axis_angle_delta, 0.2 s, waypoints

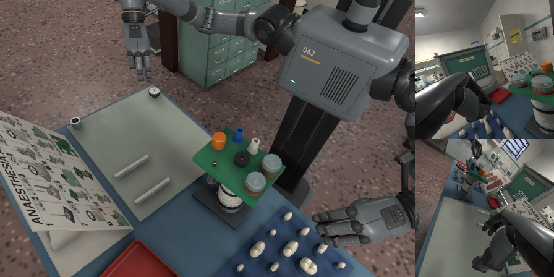R 411 -459 202, 3 0 -100, 65 76 2, 62, tips 17 8 124, 27 86 125, 6 86 124, -13 40 67. L 529 177 236, 23 -53 -82, -84 32 -44, 0, tips 15 -38 123, 24 -49 124, 6 -50 124, -13 -51 121. Base. Camera 849 101 723, -53 -35 -77, -62 78 7

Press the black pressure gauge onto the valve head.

right position: -3.4 -2.4 -3.2; rotation: -0.02 0.90 0.44 1.0; gripper: 6.2; thumb: 0.0 -0.1 0.0; index: 0.0 -0.1 0.0; middle: 0.0 0.1 0.0; ring: 0.0 0.1 0.0
left position: 0.0 0.0 0.0; thumb: 0.0 -0.3 0.0; index: 0.0 -0.3 0.0; middle: 0.0 0.0 -0.1; ring: -0.1 -0.1 0.0
